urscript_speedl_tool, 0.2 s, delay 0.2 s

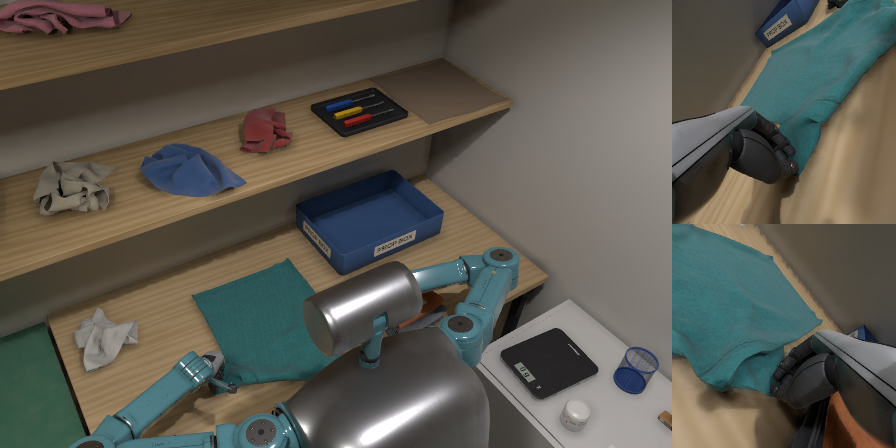R 98 1296 1107, 0 100 0, -77 0 64, 3, tips 15 38 123, 21 57 124, 4 56 124. L -246 1294 886, 0 100 0, -5 0 -100, 6, tips 15 -36 124, 21 -57 125, 4 -57 125. Base. Camera 1311, 3 65 76, 100 -4 0

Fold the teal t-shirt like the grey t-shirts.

speedl(in_tool([0.005, -0.007, 0.002, 0.00, 0.01, 0.18]), a=5) # right
rq_move(255) # right
set_thumb([-0.002, -0.006, -0.001]) # right
set_index([0.000, 0.000, 0.000]) # right
set_middle([0.000, 0.000, 0.000]) # right
speedl(in_tool([-0.028, 0.026, 0.000, 0.03, -0.02, 0.29]), a=5) # left
rq_move(237) # left
set_thumb([0.000, 0.000, 0.000]) # left
set_index([0.000, 0.000, 0.000]) # left
set_middle([-0.005, 0.002, -0.002]) # left
set_base([0.000, 0.000, 0.00])
